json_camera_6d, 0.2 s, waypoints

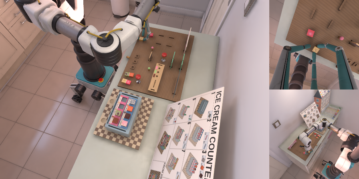R 43 -311 997, 4 48 88, -34 83 -44, 30, tips 0 -21 199, 18 10 199, -18 10 199. Base. Camera 1615, -4 -48 -88
{"arm": {"position": [0.043, -0.311, 0.997], "rotation": [0.938, 0.285, -0.197, -0.344, 0.831, -0.438], "gripper": 0.030, "thumb": [0.000, -0.021, 0.199], "index": [0.018, 0.010, 0.199], "middle": [-0.018, 0.010, 0.199]}, "base": [0.000, 0.000, 0.000]}

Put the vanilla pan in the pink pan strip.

{"arm": {"position": [0.043, -0.311, 0.997], "rotation": [0.938, 0.285, -0.197, -0.344, 0.830, -0.438], "gripper": 0.022, "thumb": [0.000, -0.017, 0.199], "index": [0.014, 0.008, 0.199], "middle": [-0.014, 0.009, 0.199]}, "base": [0.000, 0.000, 0.000]}
